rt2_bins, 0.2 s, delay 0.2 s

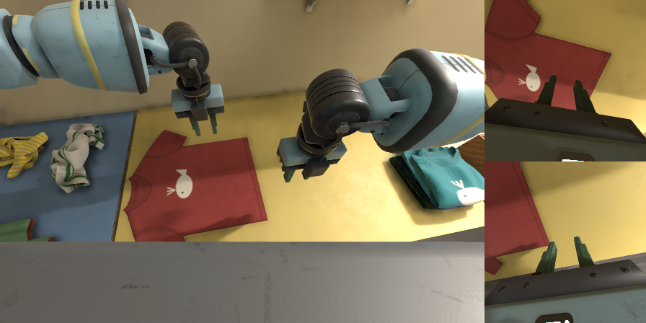R 390 -128 136, 0 0 -100, 17 -99 0, 35. L 530 100 137, 0 -1 -100, 18 -98 1, 35. Base. Head 0 58. Camera 190 0 517, 53 0 -85, 0 -100 0

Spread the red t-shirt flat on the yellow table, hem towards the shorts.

0 128 128 128 128 128 128 174 128 128 128 128 128 128 175 128 130 128 128 128
